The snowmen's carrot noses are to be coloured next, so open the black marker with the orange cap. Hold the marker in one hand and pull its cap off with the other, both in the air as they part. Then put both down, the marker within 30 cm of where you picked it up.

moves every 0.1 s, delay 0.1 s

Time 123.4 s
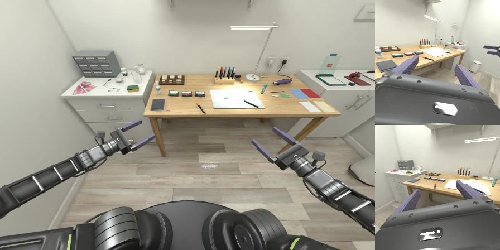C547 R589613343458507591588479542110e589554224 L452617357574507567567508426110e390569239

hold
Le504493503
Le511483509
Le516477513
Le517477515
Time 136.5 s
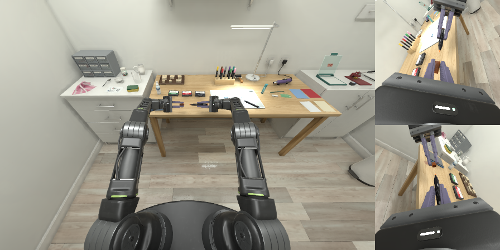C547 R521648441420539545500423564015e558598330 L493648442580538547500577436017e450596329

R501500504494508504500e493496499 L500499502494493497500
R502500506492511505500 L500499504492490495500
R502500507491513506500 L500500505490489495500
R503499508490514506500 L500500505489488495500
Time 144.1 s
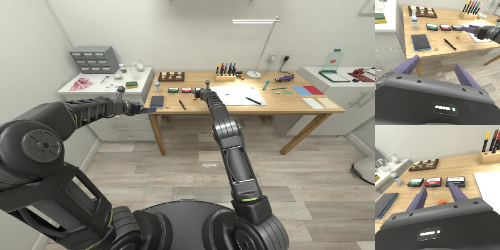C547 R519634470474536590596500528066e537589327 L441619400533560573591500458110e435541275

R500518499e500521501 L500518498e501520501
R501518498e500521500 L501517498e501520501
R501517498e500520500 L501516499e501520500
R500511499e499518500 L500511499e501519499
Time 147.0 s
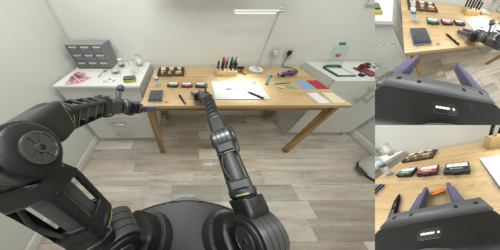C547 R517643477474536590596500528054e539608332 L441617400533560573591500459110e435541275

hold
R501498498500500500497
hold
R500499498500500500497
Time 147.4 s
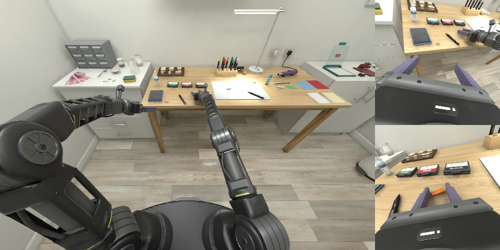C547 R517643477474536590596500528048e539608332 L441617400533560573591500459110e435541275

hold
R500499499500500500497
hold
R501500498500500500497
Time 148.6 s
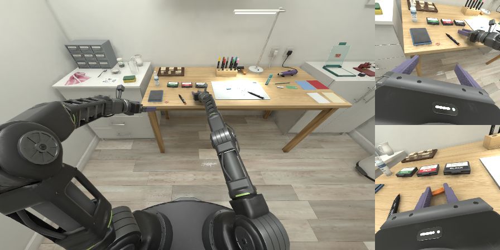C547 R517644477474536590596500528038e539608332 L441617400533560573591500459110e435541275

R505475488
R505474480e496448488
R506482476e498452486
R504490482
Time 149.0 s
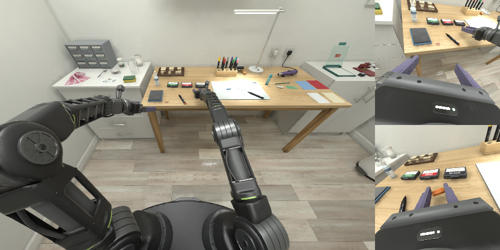C547 R519635471474535590596500528038e538592328 L441617400533560573591500458110e435541275

hold
hold
hold
hold
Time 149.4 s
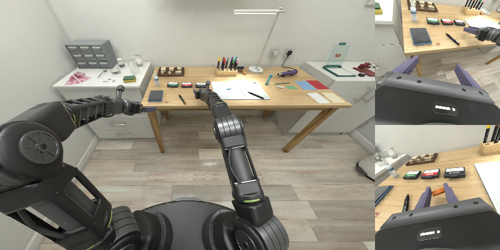C547 R519634468474536590596500528038e538585326 L441618400533560573591500458110e435541275

hold
hold
hold
R501499499
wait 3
R503506490
R505513482
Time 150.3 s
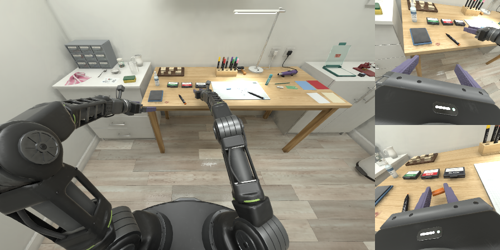C547 R520634468474536590596500528038e538585326 L441618400533560573591500459110e435541275

R505515484
R503517490
R502516495
R501511498
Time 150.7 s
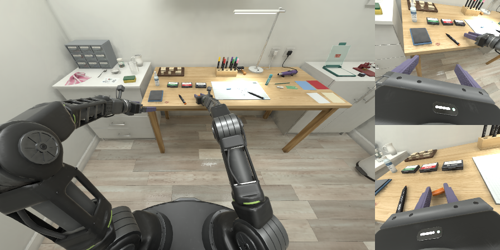C547 R522642462474536590596500528038e536581324 L441618400533560573591500458110e435541275

R500504499
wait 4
R500499499
hold
hold
R500499499500500500516
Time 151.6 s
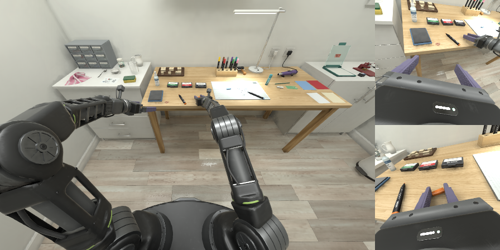C547 R521644462474536590596500528038e535583324 L441618400533560573591500459110e435541275

hold
hold
hold
hold
hold
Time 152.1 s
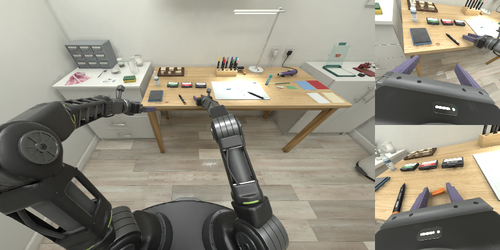C547 R521644462474536590596500528054e535583324 L441618400533560573591500459110e435541275

R501494497500500500540
R502484494500500500540
R503473488499500500540
R505466480497500500538
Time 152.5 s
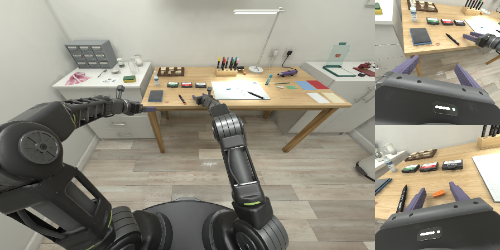C547 R522639460474536590596500528076e535580323 L441618400533560573591500458110e435541275

R508464474496500499500
R509465469495499499500e515462473
R509468466494499499500e517464471
R510471465494500498500e517467469
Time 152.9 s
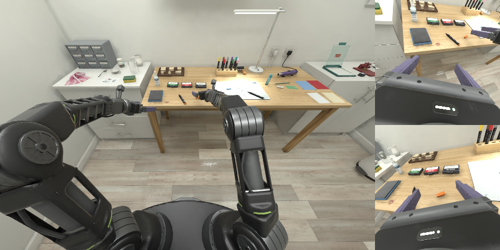C547 R525624449474542587596500528110e540564313 L441618400533560573591500458110e435541275

R510475467494500498500e509473471
R509481472494500498500e501481477
R506489481496500499500e497489485
R503496492e497497494
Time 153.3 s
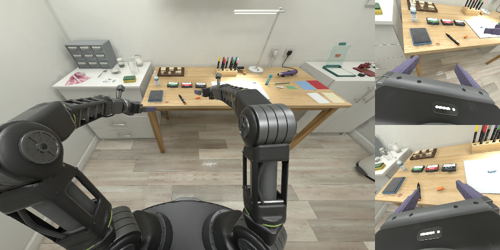C547 R529613436475549584596500528110e545551301 L441618400533560573591500458110e435541275

R501500498e497501500
Re498501501
hold
hold
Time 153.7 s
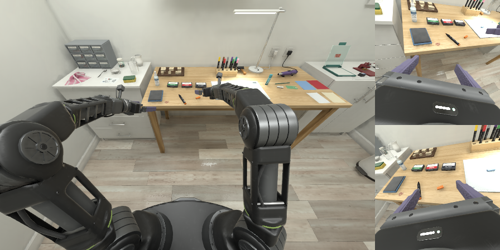C547 R529613435475550583596500528110e544550299 L441617400533560573591500458110e435541275

R501499499
hold
hold
hold
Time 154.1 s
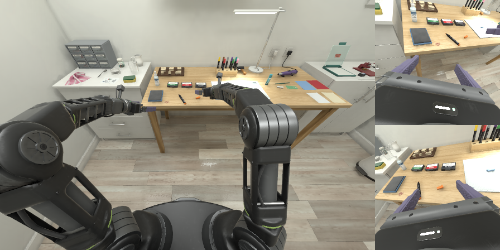C547 R529613435475550583596500528110e544550299 L441617400533560573591500459110e435541275

hold
hold
hold
hold
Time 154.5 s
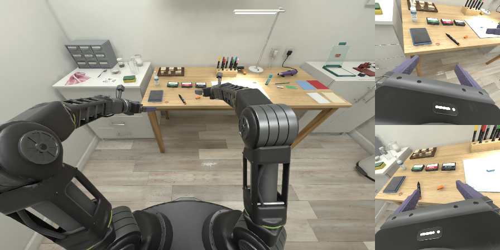C547 R529613435475550583596500528110e544550299 L441617400533560573591500459110e435541275

done
